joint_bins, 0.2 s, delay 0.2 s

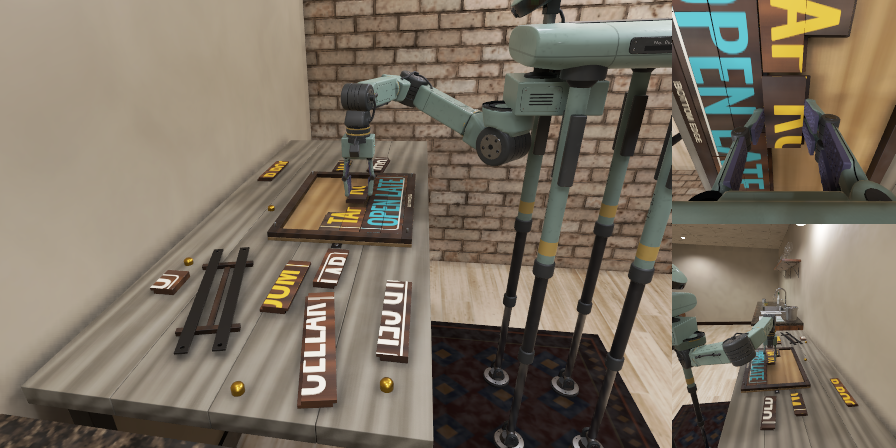R joints 44 108 -77 117 -68 92 -14, 614 127 58, 0 0 -100, 100 0 0, 48. Torso joints 587. Base. Camera 451 1241 479, 19 -89 -42, -98 -19 -4

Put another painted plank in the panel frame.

128 127 126 129 126 127 128 81 128 128 128 128
